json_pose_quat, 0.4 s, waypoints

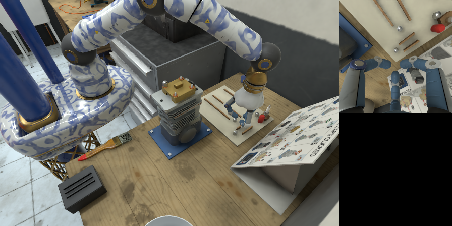R 432 -452 103, -1 1 -100, 37 -93 -2, 22, tips 0 -19 132, 17 9 132, -16 9 132. Base. Camera -11 -678 622, 36 58 -73, 82 -57 -4
{"arm": {"position": [0.432, -0.452, 0.103], "rotation": [0.008, -0.983, -0.186, 0.005], "gripper": 0.022, "thumb": [0.000, -0.019, 0.132], "index": [0.017, 0.009, 0.132], "middle": [-0.016, 0.009, 0.132]}, "base": [0.000, 0.000, 0.000]}

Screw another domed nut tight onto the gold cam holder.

{"arm": {"position": [0.433, -0.450, 0.011], "rotation": [-0.001, -0.981, -0.194, 0.002], "thumb": [0.000, -0.018, 0.132], "middle": [-0.015, 0.009, 0.132]}}
